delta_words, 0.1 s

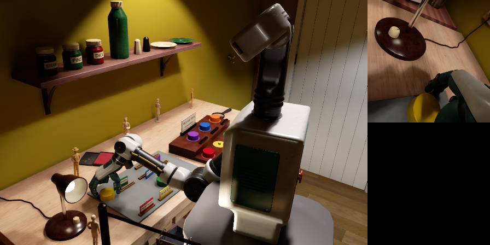R -282 773 1012, 0 100 0, -97 0 -24, 67, tips 15 6 124, 24 88 126, 6 88 125, -10 40 66, -22 39 60. Base. Camera 1684, 1 42 91, 100 -2 0

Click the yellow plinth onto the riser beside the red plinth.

R right 0 tipaway 0 close 6t500505500i500496500m500495500r500500500l501500499 B500500500
